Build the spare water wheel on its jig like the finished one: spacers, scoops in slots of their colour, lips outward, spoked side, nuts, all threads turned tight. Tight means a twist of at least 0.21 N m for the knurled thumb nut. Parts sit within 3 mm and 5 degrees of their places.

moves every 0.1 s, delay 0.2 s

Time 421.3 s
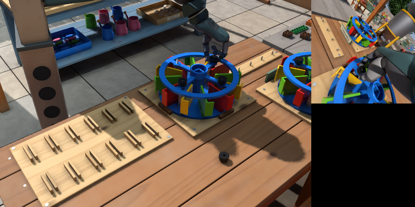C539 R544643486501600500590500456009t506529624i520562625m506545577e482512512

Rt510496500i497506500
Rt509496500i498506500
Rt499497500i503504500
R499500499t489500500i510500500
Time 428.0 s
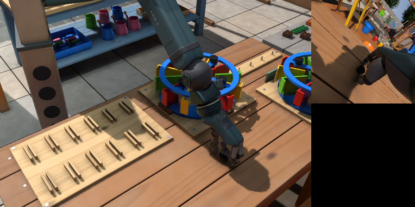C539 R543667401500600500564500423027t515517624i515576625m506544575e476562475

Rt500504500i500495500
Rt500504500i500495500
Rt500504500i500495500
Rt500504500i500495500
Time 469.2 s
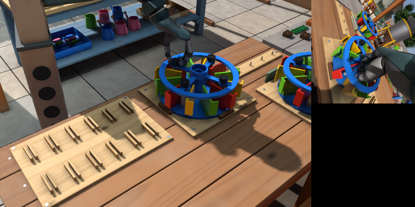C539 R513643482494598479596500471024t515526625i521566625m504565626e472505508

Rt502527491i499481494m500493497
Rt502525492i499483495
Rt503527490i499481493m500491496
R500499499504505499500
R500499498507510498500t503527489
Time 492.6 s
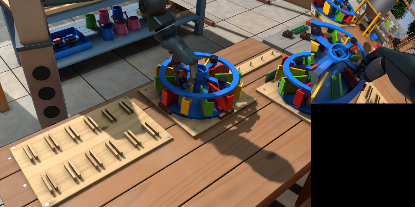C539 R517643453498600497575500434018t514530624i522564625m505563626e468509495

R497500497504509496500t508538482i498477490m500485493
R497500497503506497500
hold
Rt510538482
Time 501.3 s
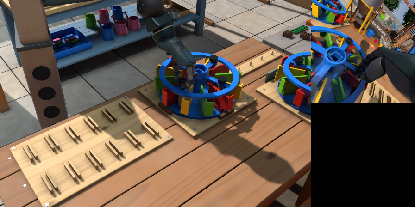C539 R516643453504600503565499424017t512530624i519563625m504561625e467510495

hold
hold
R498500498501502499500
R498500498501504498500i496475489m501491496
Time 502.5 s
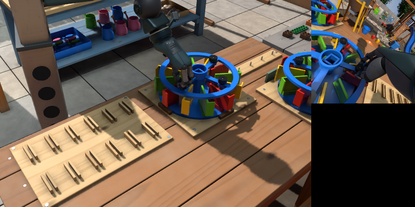C539 R515643452510599507557500418011t514533623i525566626m504553622e467510494

hold
R501499500
Rt506531485i498471487m500496498
hold
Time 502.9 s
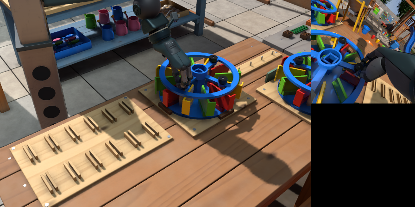C539 R514643451510599507557500418010t517534623i522566625m505552622e467510493

hold
Rt505527488i499475490
Rt503512496i499489497m500501500
Rt500499500i500501500m500502501
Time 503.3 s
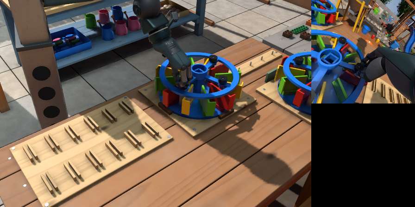C539 R515643451510599507557500418008t516534623i521566625m505549620e467510493

Rt500497500i499503500m500504501
Rt500496500i500504500m500506501
Rt500488500i500511499m500520502
Rt500487501m500522504
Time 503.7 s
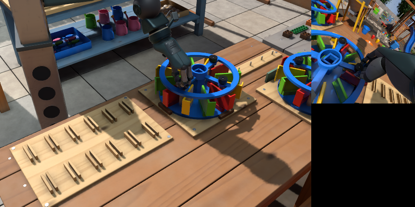C539 R515643451510599507557500418013t516531623i521568626m505550621e467510494

R500500500t500491501i500504500m500521503
Rt499497500i500497500m500508502
Rt500501500
hold
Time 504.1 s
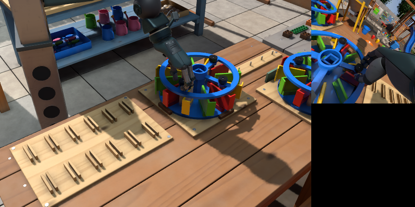C539 R515643451510599507557500418040t516520624i521578625m505572624e467510494

R502500501498495503500
R503500503495488506500
R504500504493484508500
R504500505492483508500
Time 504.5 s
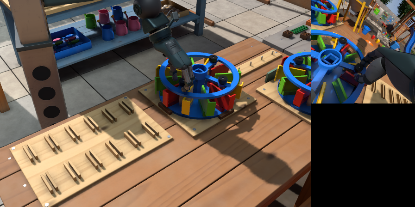C539 R515643451507600505561500421038t516521624i521573625m505574625e467510494

R504500505492483508500
R503500504491482508500
R502500503490482507500
R501500503490483506500t500502500i500497500m499497500
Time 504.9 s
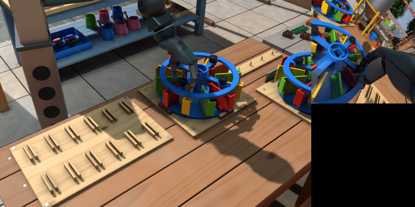C539 R516643453497600495577500436038t516521624i521573625m505574625e468510495

R501500502493489504500t500504500i500496500m499496500
R501500501i500496500
Rt499503500i500496500m500496500
Rt499503500i500496500m500496500
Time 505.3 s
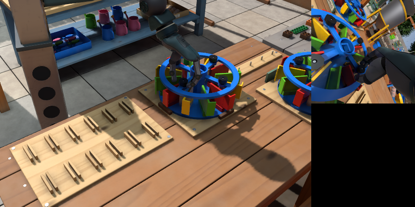C539 R517643453490597480590500456033t516523624i521570625m504571625e469510496

Rt500503500i500499500m500496500
Rt500503500i500501500m500496500
Rt500503500m500496500
Rt500503500m500501500
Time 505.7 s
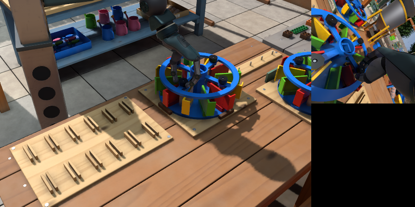C539 R517643453490598480590500455027t515526624i521568625m504567625e469510496

Rt500504500
Rt500505499i500495499m501498499
Rt502517495i499487497m501492498
Rt502523491i499483495m501490497
R499500499503504499500m500491497
R498499498506509497500t502523491i499484495m500491497
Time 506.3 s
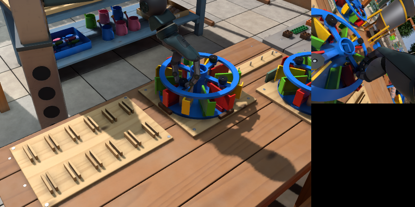C539 R517643453490598480589500455020t515531624i521567625m504565625e469510496

R498499497507512495500t503523491
R498499497507513494500t504527488i499481493m500490496
R498499497508514494500t505530486i499479492m501489496
R498499496508514494500t506532484i499477491m501488495
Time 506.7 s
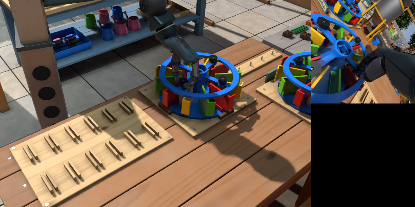C539 R516643453493599489583499444018t514532623i521567625m504564625e469510496

R497499496507513494500
R497499497506513494500t509533484i499479492
R497499497506514493500
R496499497506514492500
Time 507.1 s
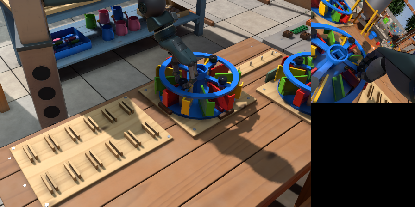C539 R517643453501600500571500429017t511532623i521565625m504564624e468510495

R496500497506514492500
R496500497506514492500t512532484m500487495
R496500497506514491500
R496500497505514491500t514532484
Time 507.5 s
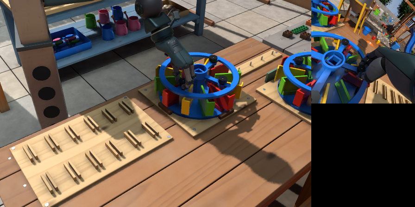C539 R516643453514599508554500416017t510533623i523565625m505565625e467510494

R496500497504510494500
R497500498502505497500
Rt515533484
hold
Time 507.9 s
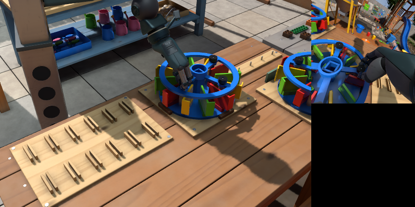C539 R516643453524597511542500409017t510533622i523565625m505565624e467510493

R500500500500500500500
Rt516533484i497479492
hold
Rt517533483i497479491
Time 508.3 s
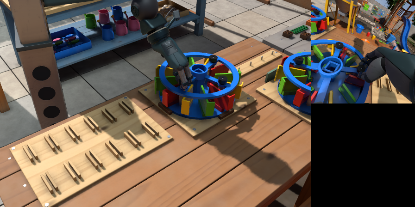C539 R516643453523597511543499410017t510533623i523565625m504565624e467510493

Rt516532485i498480492
R499500499t509516495i499490497m500494498
Rt499500500i501500500m500500501
Rt500498500i500502500m500502500
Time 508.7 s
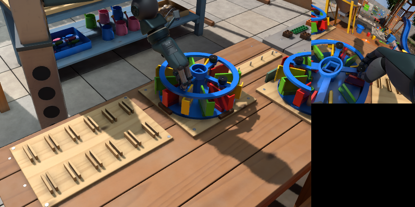C539 R516643453523597511543499410017t510532623i522565625m504565624e467510493

Rt500496500i500504500m500504500
Rt503490500i499509500m500509500
Rt505488501i499510500m500509500
Rt505492501i499505500m500504500
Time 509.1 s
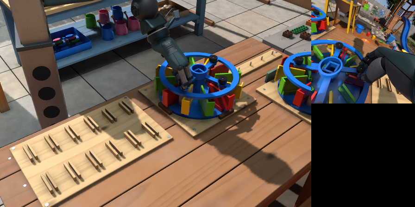C539 R516643453524597511543500410024t509529623i522568625m504568625e467510493

Rt503497501i499500500
R502490499500499501500m500499501
R505475499498496502500i500498500
R516473500494488505500
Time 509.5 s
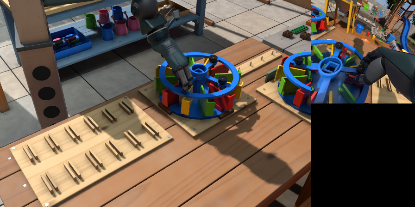C539 R516643453523597511543500410039t514520624i521575625m504574625e467510493

R530485502490478510500
R540496503488472513500
R542500504487470513500
R541500507486471512500
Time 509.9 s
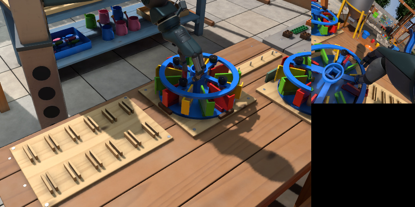C539 R524634452511599505562496422038t514520624i521573625m504573625e466506498

R541499509486471511500
R535500509488475509500
R527501507491481507500t501500500
R516500505495489504500
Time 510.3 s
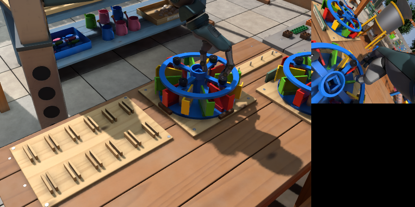C539 R541634454496599486590498456038t514520624i521573625m504573625e474510501

R507499503498495501500
hold
hold
R500502501
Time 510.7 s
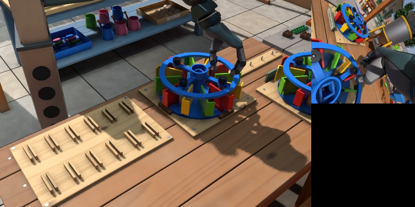C539 R547634456493597478595500470038t515520624i521573625m504573625e477513503

R500510501
R500518501
R501519501
R501516501
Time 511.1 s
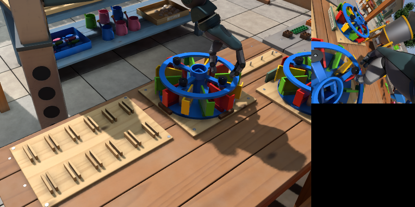C539 R546637456493597479595500470038t515520624i521573625m504573625e478514502

R501509501
hold
R500500500
Rt500505500i500496500m500495500
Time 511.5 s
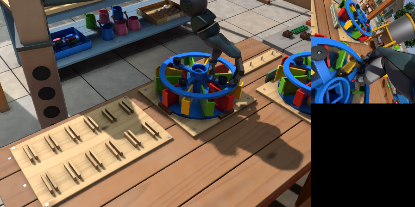C539 R547643456493597479595500470038t515520624i521573625m504573625e481518501

hold
Ri500496500m500495500
Rt500504500i500496500m500494500
Rt500504500i500496500m500495500
Ri500496500m500494500
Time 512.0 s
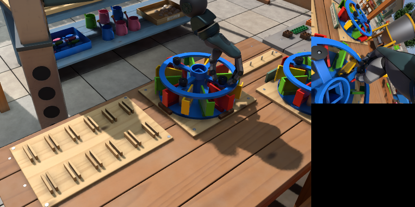C539 R547643456493597479595500470029t515525624i521569625m504568625e481518501

Rt500504500i500496500m500494500
Rt500499500i500496500m500499499
Ri500496500m500500499
Rt500502500i499500500m500497499
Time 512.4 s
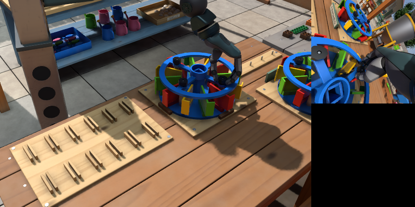C539 R547643456493597479595500470023t515526625i521564625m504564626e480518501

Rt501517496i499492498m500492498
Rt503530489i499483493m501488495
Rt503534486i499479491m501486494
R499500499t502527490i499483493m501488495
R498500498500501499500m500487495
R498499497504506498500t501528489i500482493
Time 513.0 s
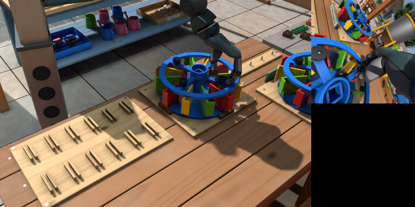C539 R547643456493597479595500470018t517530624i521562625m504562626e481518501

R498499496507511497500t502532487i500479492m501485494
R497500495509513497500t502535484i499477490m501484493
R497500495509513496500t503537483i498477490
R497500496508514495500m500483492
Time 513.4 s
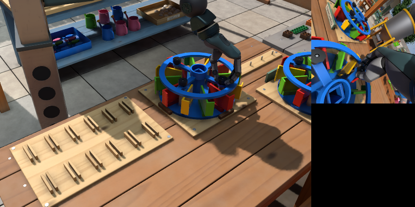C539 R547643456495599486592499460017t516530624i523562625m504562626e480518500

R497500495508514495500
R497500496508514495500
R497500496508514495500
R497499497507514494500
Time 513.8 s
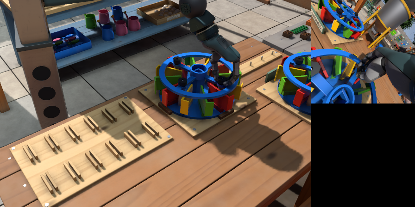C539 R547643456499600498582500443016t514530624i524560625m503562626e479518499

R497499497507514493500
R497499496507514493500t509536483
R497499496507514493500
R497500496507514492500
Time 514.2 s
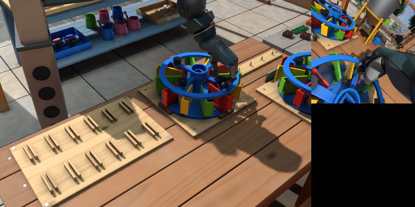C539 R546643456509599508570500429015t511531623i525560625m502562625e479518498

R497500497506513492500
R497500497504509494500t512536483i495478489
hold
hold
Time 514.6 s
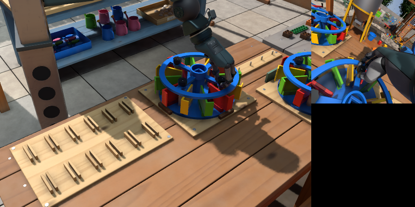C539 R546643455520597514558500418015t511531623i525560625m502562625e479518498

hold
hold
hold
R500500500500500500500
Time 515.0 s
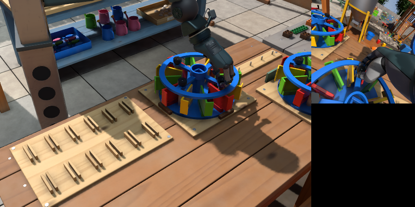C539 R546643455522596514555500417016t513530624i521562625m502561625e479518498

hold
R499500499
hold
R500500500500500500500
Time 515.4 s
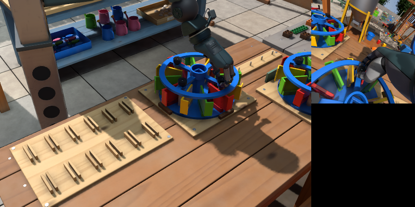C539 R547643455522596514556499417017t513530624i520562625m502561625e479518498

hold
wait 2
Rt511536483i500477490
Rt505518494i500489496m502493497
Rt499500500i499500500m500500501
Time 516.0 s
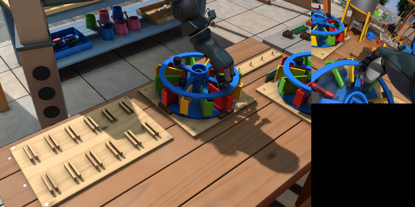C539 R547643455522597514557499418016t513530624i520562625m502561625e479518498

Rt499497500i497503500m499503500
Rt500496500i499505500m499504500
Rt502490500i499511500m500511500
Rt502490500i499512500m500512500
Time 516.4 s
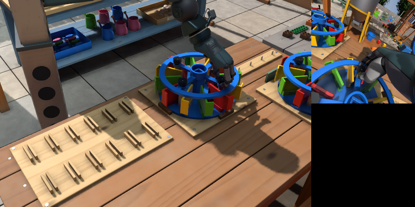C539 R547643455522597514556499417020t512528624i522564625m501563625e479518498

Rt502494500i499507500m503508500
Rt501499500i500501500m502502500
Ri500498500m502501501
Rm502500501
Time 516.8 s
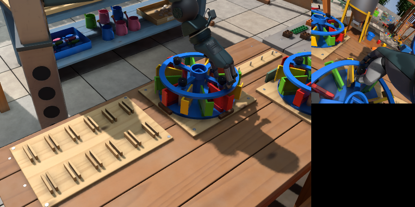C539 R547643455522597514556499417040t514519624i521575625m502573625e479518498

R499491500
R498478501
R499476510497493503500
R500484524492483507500m499500500
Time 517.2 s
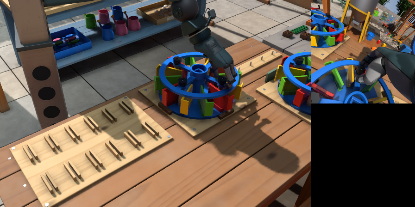C539 R546642455522597514556499417039t515520624i521574625m505574626e478517498

R502493533489477509500
R502498536488475509500
R501500537487474508500
R500500536487474508500
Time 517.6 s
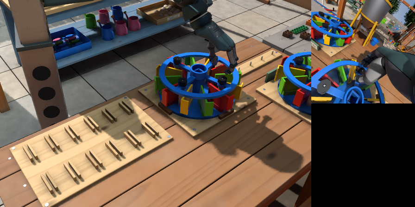C539 R546634465510599506575496434039t515520624i521573625m504574626e476509506

R499500535488475508500
R498500534488476507500
R497500529490480506500
R498501521493485504500
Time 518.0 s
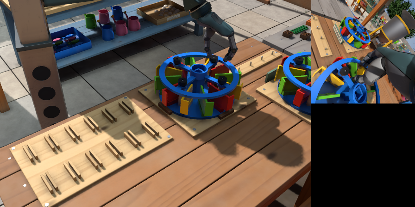C539 R545634479499599488594497467039t515520624i521573625m504574626e477506513

R499501512496492502500
R500500506499497501500
hold
hold
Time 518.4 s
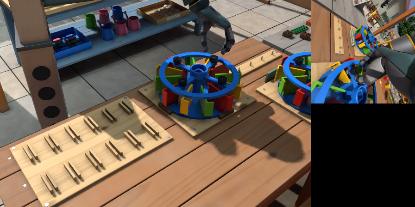C539 R543635486498598478599499486039t515520624i521573625m504574626e477505515

R500502500500500500500
R500509499
R501517499
R501520499
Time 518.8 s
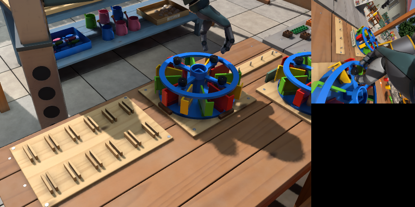C539 R544635486498598478599499486039t515520624i521573625m504574626e478506515

R501517499500500501500
R500509499
hold
hold
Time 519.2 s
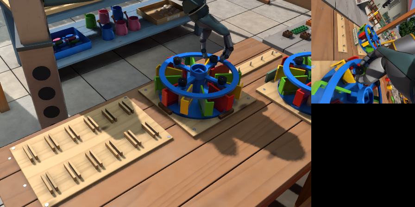C539 R544642486497598478599500486039t515520624i521573625m504574626e481511514

Rt500504500i500495500m500494499
hold
Rt500504500i500495500m500494500
Rt500504500i500495500m500495500
Ri500495500m500496500
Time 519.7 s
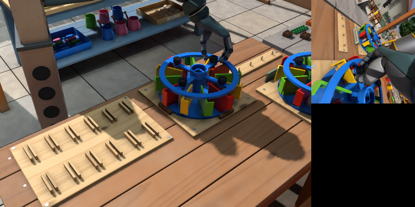C539 R544643486497598478599500486031t515523624i521569625m504569625e482511513

R500501500t500504500i500495500m500495500
Rt500504500i500495500m500495500
Rt500504500i501500500m500495500
Rt501506498i500495498m500498499
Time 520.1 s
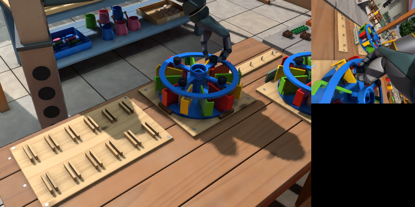C539 R544643486497598478599500486023t515526624i521565626m504564625e482511513

Rt502521493i499485495m500494497
Rt504533487i499477491m501490495
hold
Rt504532487i499476491m501489495
R500499499503505499500t505536484i497474489m500487494
R500499498507510498500t505536483
